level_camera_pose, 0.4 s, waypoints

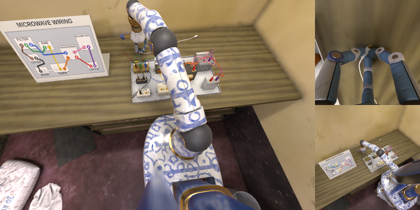R -116 591 663, -2 100 3, 31 -2 95, 6, tips 0 -14 146, 7 6 145, -7 6 145. Base. Head -7 66. Camera 1456, 0 91 41, 100 0 0
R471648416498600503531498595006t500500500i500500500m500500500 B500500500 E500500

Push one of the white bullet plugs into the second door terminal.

R471649416498600503531498595035t500488501i516507502m485507501
